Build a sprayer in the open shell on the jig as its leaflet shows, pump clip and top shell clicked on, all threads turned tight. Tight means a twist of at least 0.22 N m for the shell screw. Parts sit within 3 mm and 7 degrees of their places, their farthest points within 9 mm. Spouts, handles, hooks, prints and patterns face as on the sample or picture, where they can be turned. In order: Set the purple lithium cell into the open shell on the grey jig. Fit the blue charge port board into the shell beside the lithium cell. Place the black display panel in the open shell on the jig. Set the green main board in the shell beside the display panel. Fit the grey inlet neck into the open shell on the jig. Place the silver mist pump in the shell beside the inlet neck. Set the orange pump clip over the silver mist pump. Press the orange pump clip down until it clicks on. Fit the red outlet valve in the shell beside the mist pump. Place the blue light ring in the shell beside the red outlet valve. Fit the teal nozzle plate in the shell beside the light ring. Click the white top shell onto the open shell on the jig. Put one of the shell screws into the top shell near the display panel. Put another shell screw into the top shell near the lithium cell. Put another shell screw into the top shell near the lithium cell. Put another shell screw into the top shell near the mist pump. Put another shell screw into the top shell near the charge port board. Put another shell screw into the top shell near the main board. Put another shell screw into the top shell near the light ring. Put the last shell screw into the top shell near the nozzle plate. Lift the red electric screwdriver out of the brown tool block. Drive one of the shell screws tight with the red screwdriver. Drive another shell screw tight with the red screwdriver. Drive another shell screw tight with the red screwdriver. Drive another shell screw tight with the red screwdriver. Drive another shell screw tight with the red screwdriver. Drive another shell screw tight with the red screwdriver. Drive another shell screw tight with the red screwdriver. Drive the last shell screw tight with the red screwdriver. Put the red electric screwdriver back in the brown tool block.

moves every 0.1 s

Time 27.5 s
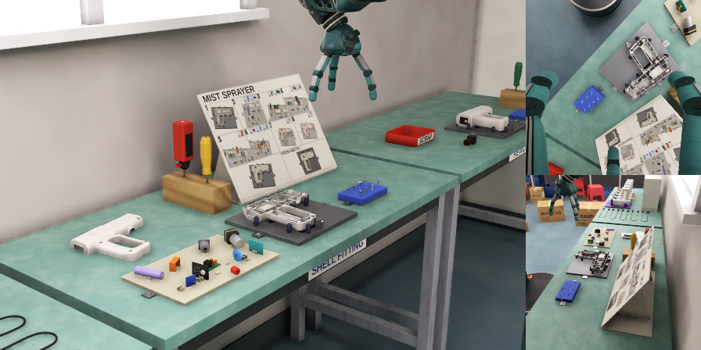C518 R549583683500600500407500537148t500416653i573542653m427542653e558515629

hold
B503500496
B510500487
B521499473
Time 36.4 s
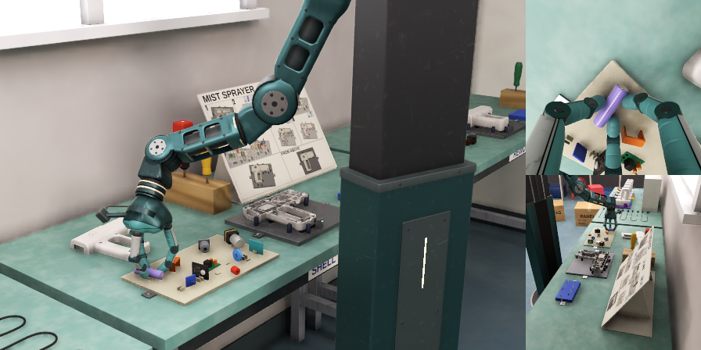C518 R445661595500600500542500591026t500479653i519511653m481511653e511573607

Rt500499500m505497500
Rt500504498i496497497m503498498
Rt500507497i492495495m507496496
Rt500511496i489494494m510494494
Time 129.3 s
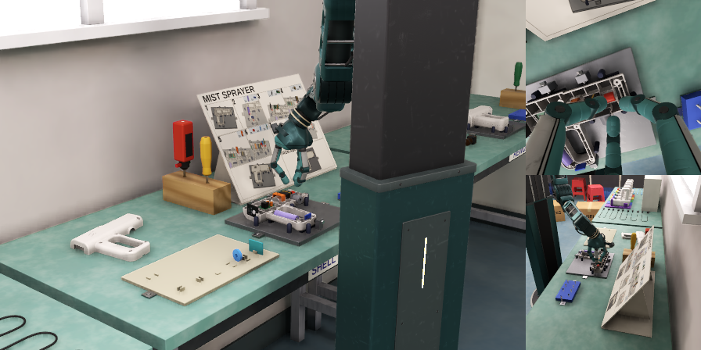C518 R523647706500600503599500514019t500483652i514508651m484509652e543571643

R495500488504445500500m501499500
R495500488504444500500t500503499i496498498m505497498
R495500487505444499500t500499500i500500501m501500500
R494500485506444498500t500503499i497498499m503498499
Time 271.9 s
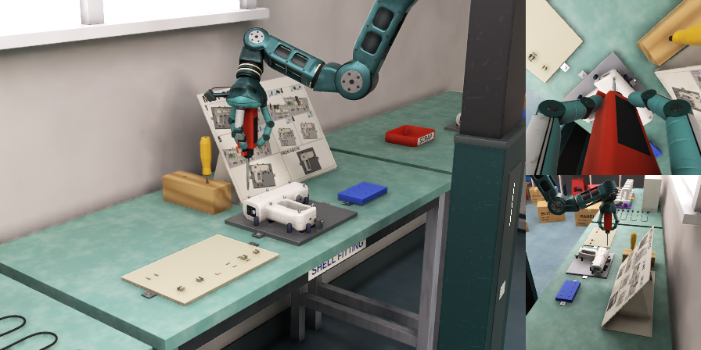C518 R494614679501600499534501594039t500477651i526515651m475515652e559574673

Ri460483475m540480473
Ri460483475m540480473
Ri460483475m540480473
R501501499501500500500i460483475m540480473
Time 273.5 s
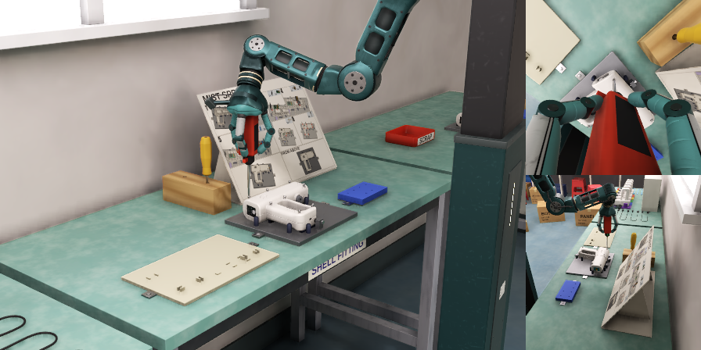C518 R494619679501600501534499594039t500477650i526515651m475515651e560574673

R500508500i459484475m540480474
R500509500t499522489i459484475m540480474
Ri459484475m540480474
Rt500525486i463479477m537479476
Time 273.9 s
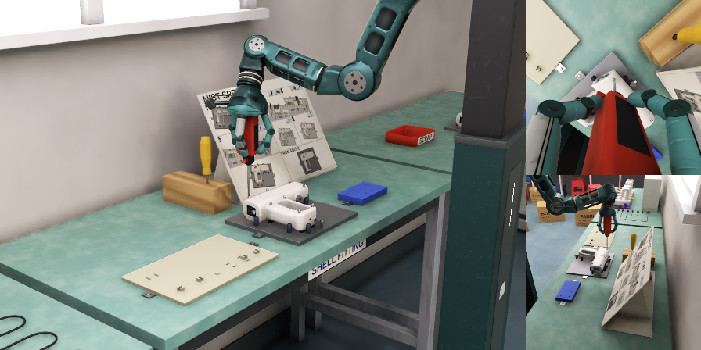C518 R494619679501600501534499594039t500477650i526515651m475515652e560574673

R500509500
hold
hold
R501509500
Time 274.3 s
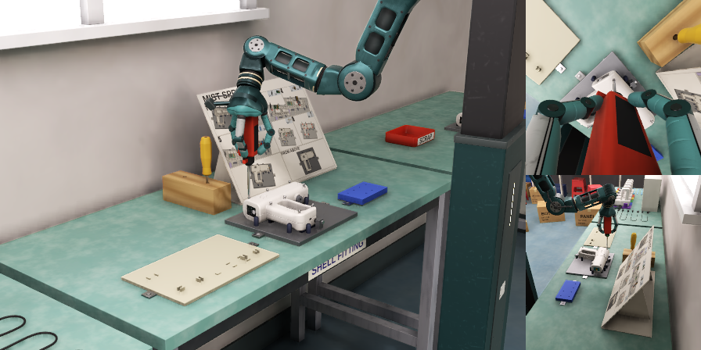C518 R494619679501600501534499594038t500477650i526515651m475515652e560574673

hold
hold
R500509500
R500509500500501500500
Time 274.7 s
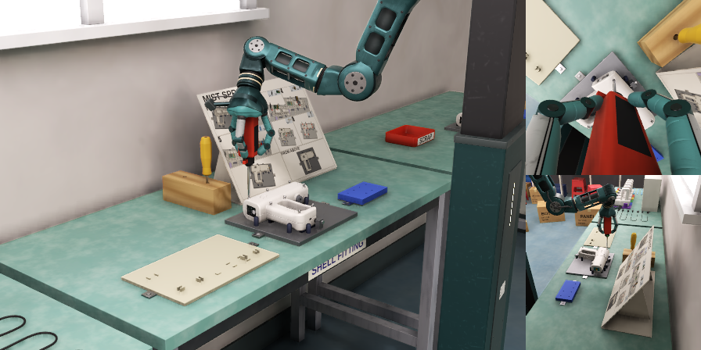C518 R494620679501600501534499594038t500477650i526515651m475515652e560574672

hold
hold
hold
R500508500
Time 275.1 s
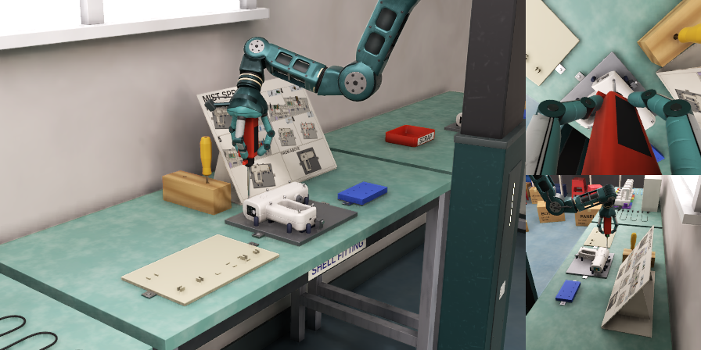C518 R494620679501600501534499594038t500477650i526515651m475515652e560574672

hold
R501508500
hold
R500508500
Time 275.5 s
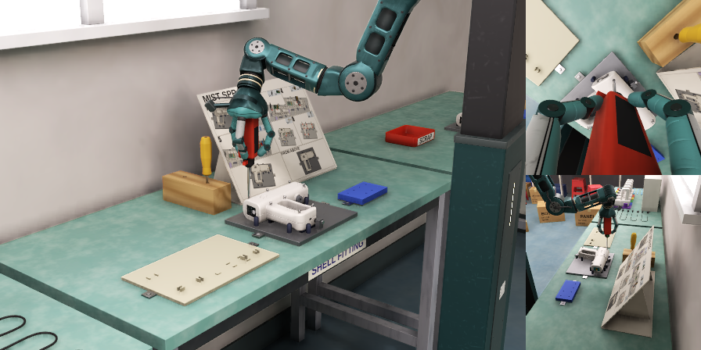C518 R494621679501600501534499594038t500477650i526515651m475515652e560574672

R500508500
hold
R500508500
hold
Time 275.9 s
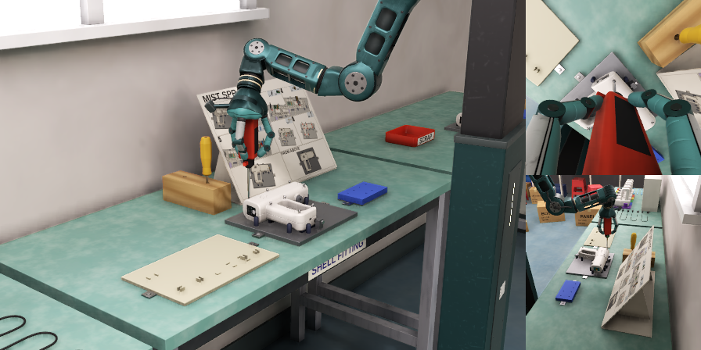C518 R494621679500600501533499594038t500477650i526515651m475515652e560574672

R501508500
hold
hold
hold
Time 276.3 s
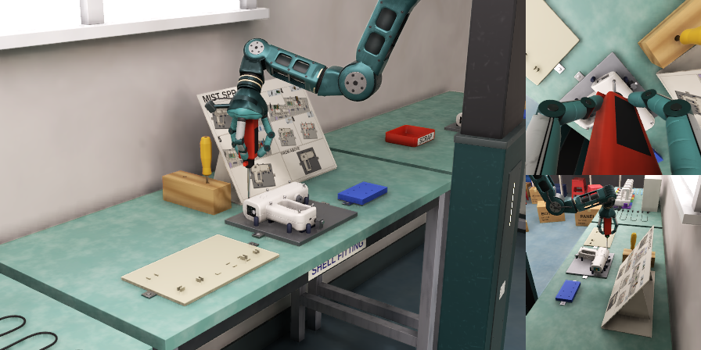C518 R494621679500600501533499595038t500477650i526515651m475515651e560574672

R501505500500502500500
R501502500500501500500
R500500500500498500500
R500498500500496500500
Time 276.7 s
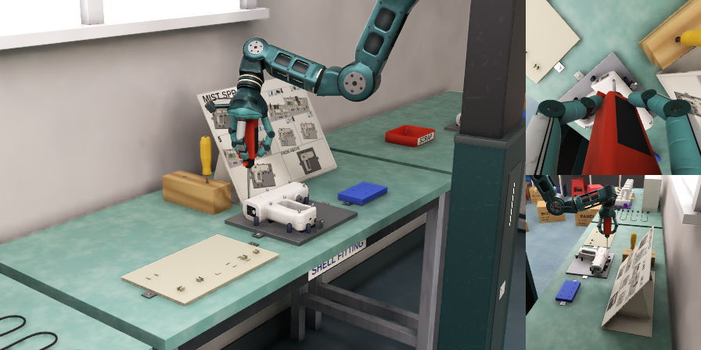C518 R494621679501600501530499595039t500477650i526515651m475515652e560575672

R500496500500496500500
R500493500
R500489500
R502487500
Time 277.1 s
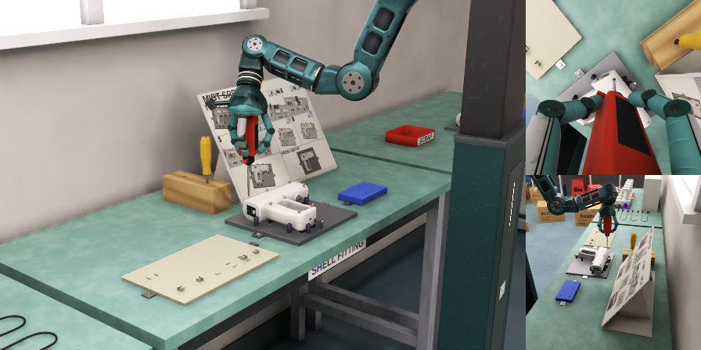C518 R494618679501600501527499596039t500477650i526515651m475515652e559574673

R506486497500502500500
R513487494500503500500
R524492488500505500500
R532497484500507500500
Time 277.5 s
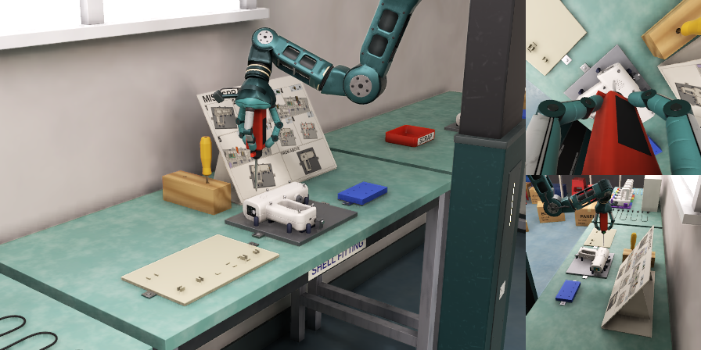C518 R501614675501600501532499595039t500477650i526515651m475515652e564576671

R529502485500506500500
R520504490500504500500
R510504495
hold
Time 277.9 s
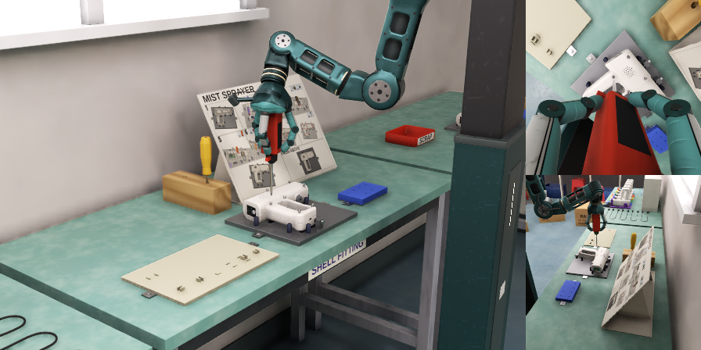C518 R508616672500600501537499593039t500477650i526515651m475515652e574578667

hold
hold
R500501500
R500504499
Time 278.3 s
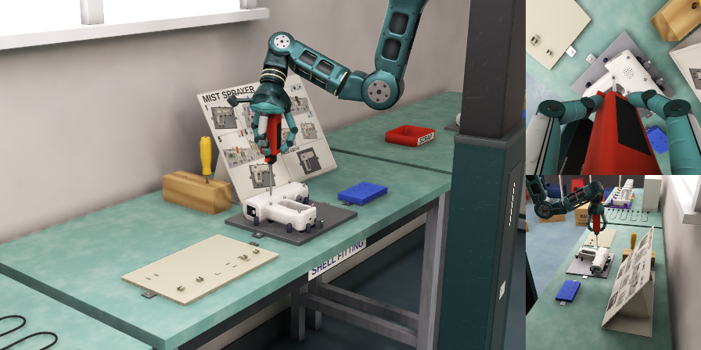C518 R508616672501600501537499593039t500477650i526515651m475515652e574578667

R500506499
R500505500
R500504500
R500503500
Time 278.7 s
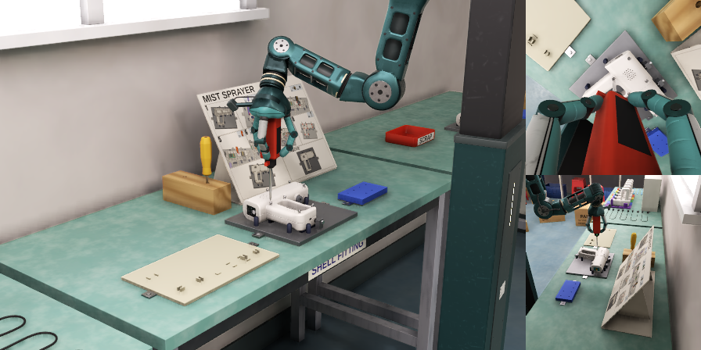C518 R508619672501600501537499593039t500477650i526515651m475515652e574579667

R500502500
R501502500
R501503500
R500504500
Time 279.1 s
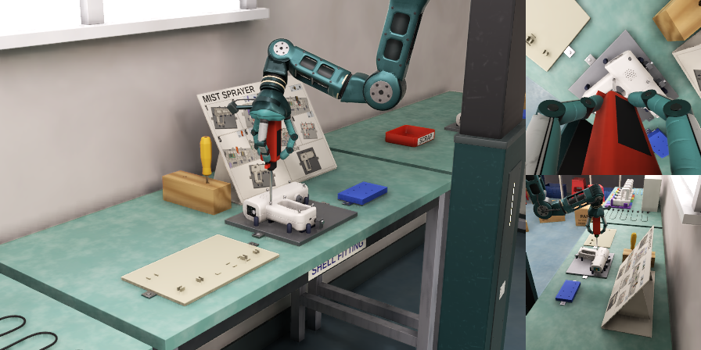C518 R508620672501600501537499593039t500477650i526515651m475515652e575579667

R500504500
R500505500
R500506500
R500508500
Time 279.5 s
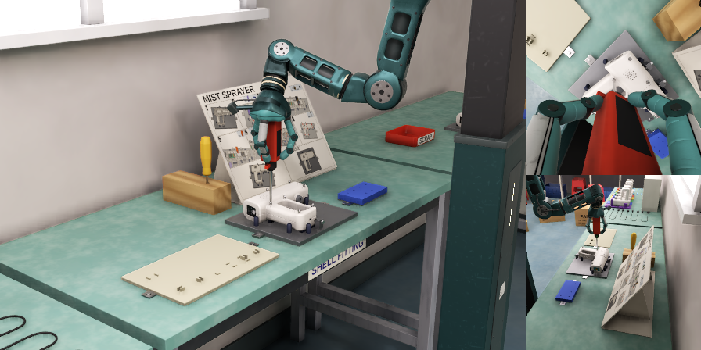C518 R508621672500600501537499593038t500477650i526515651m475515652e575578667

hold
R500508500
hold
R500508500
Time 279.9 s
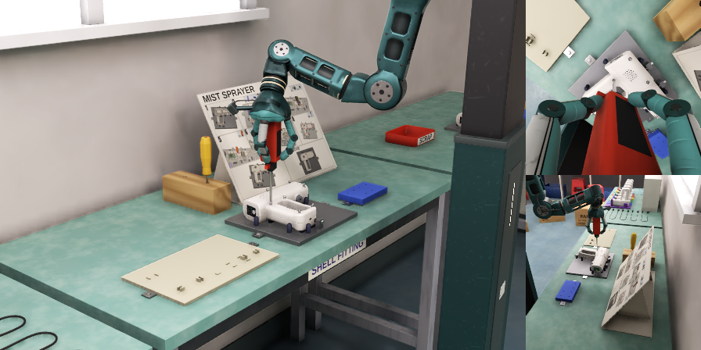C518 R508621672500600501537499593038t500477650i526515651m475515652e574579667

hold
R500508500
hold
R500508500
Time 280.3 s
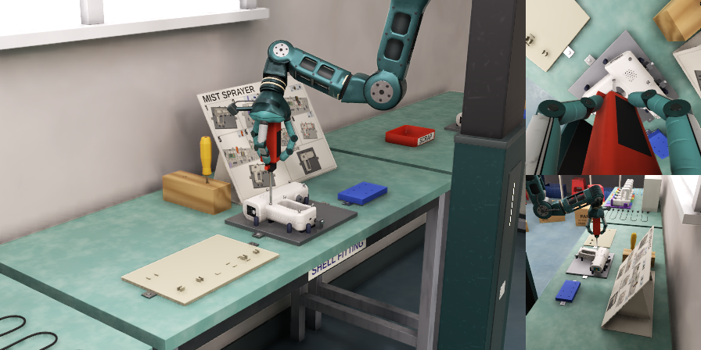C518 R508621672501600501537499593038t500477650i526515651m475515652e574579667

hold
hold
R500508500
hold
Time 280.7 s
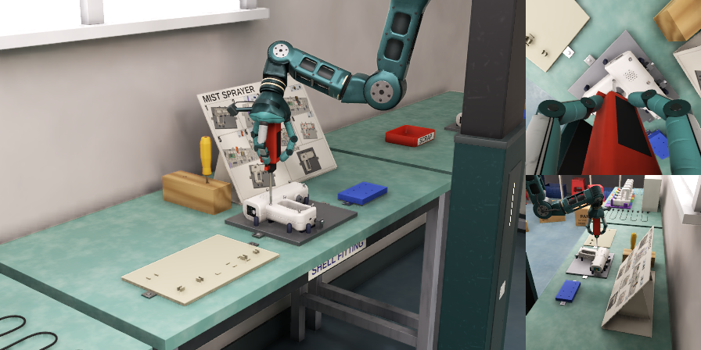C518 R508622672501600501537499593038t500477650i526515651m475515652e574579667

hold
R500508500
hold
hold
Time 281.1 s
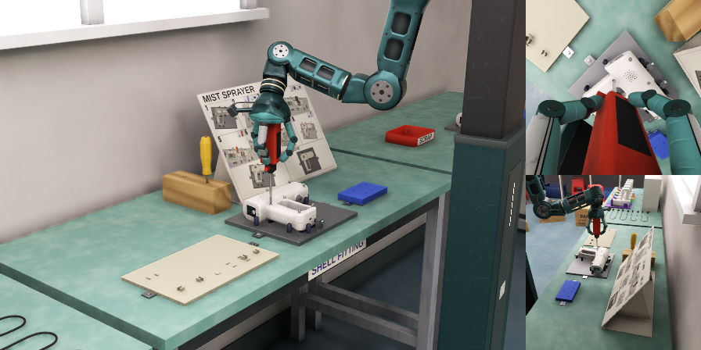C518 R508622672501600501537499593038t500477650i526515651m475515652e574579667

hold
R500507500
hold
R501507500
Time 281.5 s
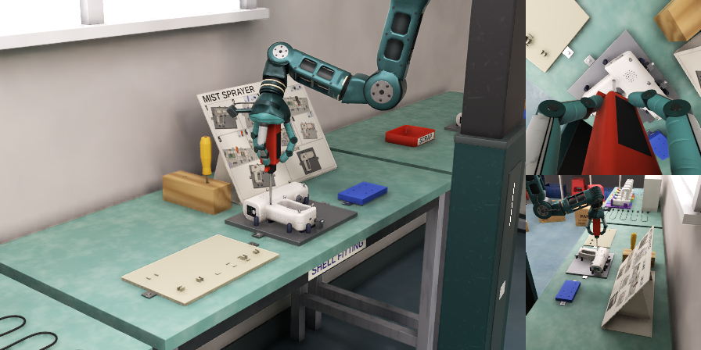C518 R508622672501600501537499593038t500477650i526515651m475515652e575579667

R501507500
hold
R500507500
R500508500
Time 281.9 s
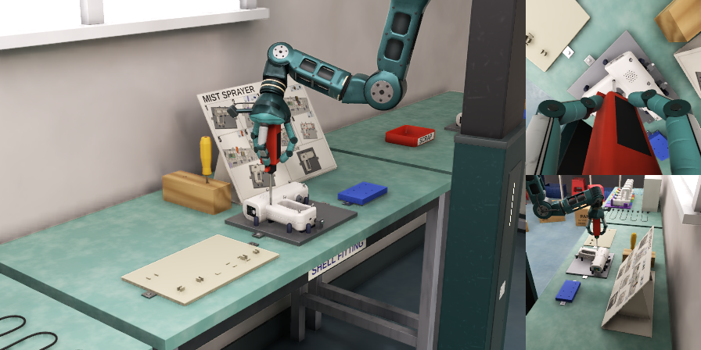C518 R508622672500600501536499593038t500477650i526515651m475515651e575579667

R500508500500501500500
hold
hold
R500505500
R501502500500502500500
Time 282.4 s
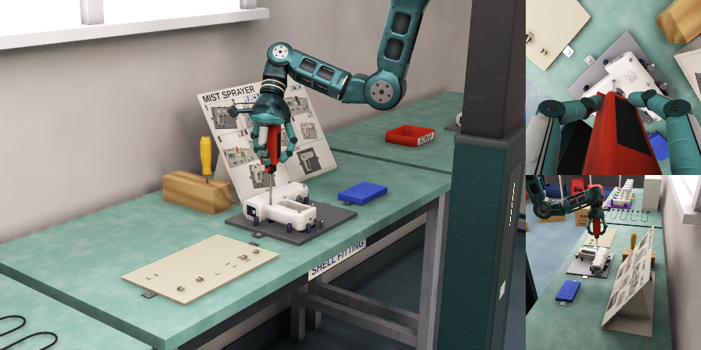C518 R508622672500600501535499594038t500477650i526515651m475515652e574579667

R501500500500499500500
R500499500500496500500
R500496500500496500500
R500494500
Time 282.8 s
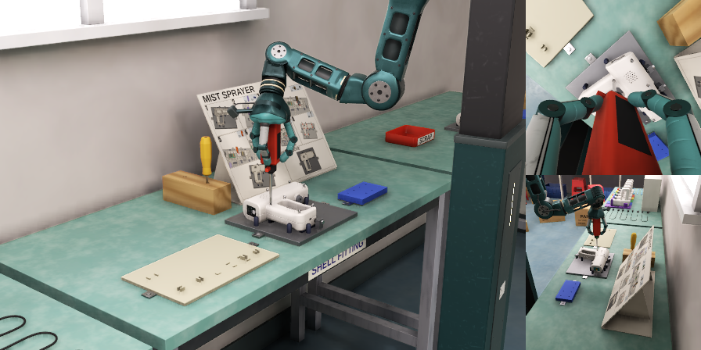C518 R508622672501600502530498596039t500477650i526515652m475515652e574579667

R500489500
R501486500
R504485497500501500500
R509486492500502500500
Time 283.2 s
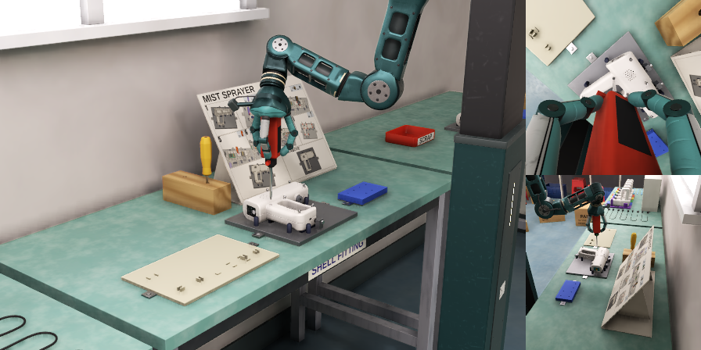C518 R508617671500600501530499595039t500477650i526515652m475515652e573578667

R520489481500504500500
R529492472500507500500
R533495468500507500500
R530496470500506500500
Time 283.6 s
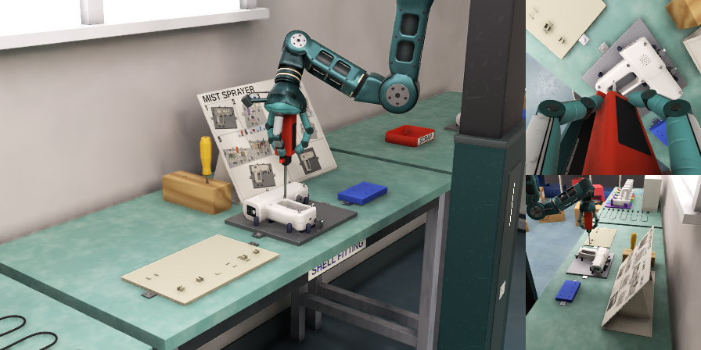C518 R518614662500600502537498593039t500477650i526515652m475515652e585580663

R522500478500505500500
R514504487
R506504495
R502501498499500500500
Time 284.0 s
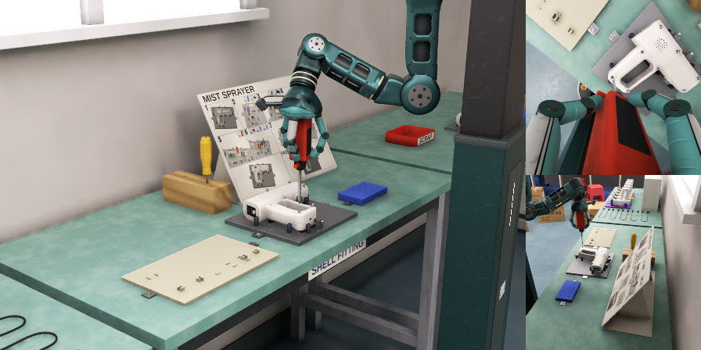C518 R525615656500600502542498591039t500477650i526515652m475515652e594580661

hold
R500499500
hold
R499502499
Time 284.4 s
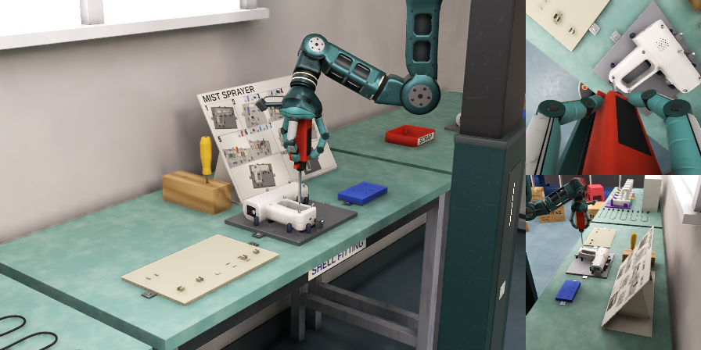C518 R525615655500600501542499591039t500477650i526515652m475515652e594580661

R499504498
R499506499
R500505500
R501504500
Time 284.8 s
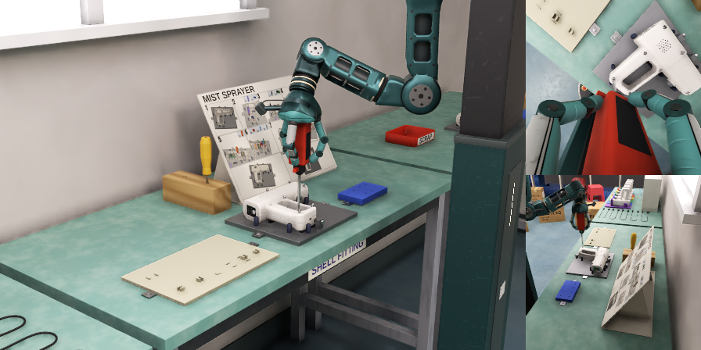C518 R525618655500600501542499591039t500477650i526515652m475515652e594580661

R501502500
R500502500
R500502500
R500503500
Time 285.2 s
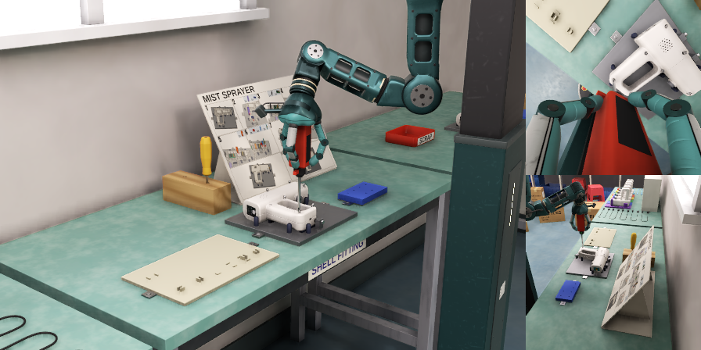C518 R525619655500600501542499591039t500477650i526515652m475515652e595579661

R500504500
R500505500
R500506500
R500508500
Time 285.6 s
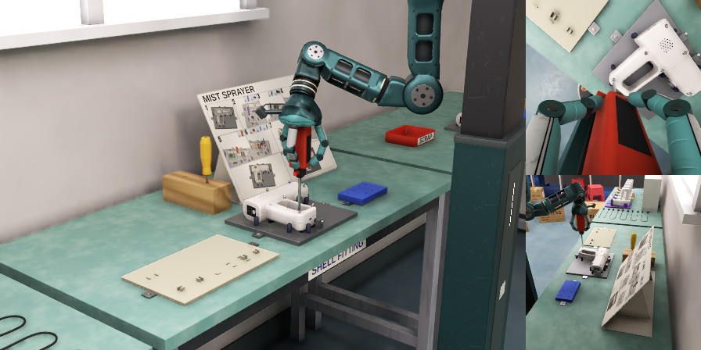C518 R525620655500600501542499591038t500477650i526515651m475515652e595579661

R500509500
hold
R500509500
hold
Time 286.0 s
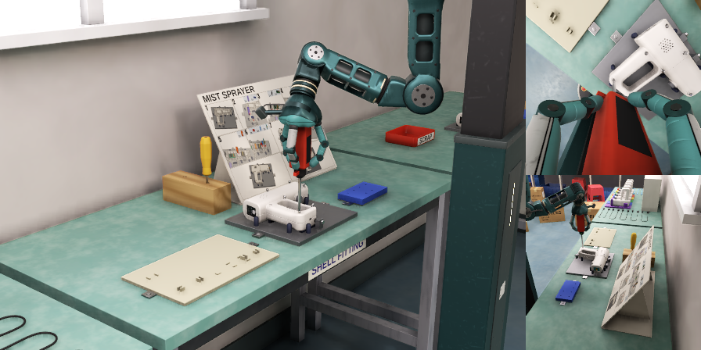C518 R525620655500600501542499591038t500477650i526515651m475515651e595579661

R500509500
R500509500
R500509500
R500509500
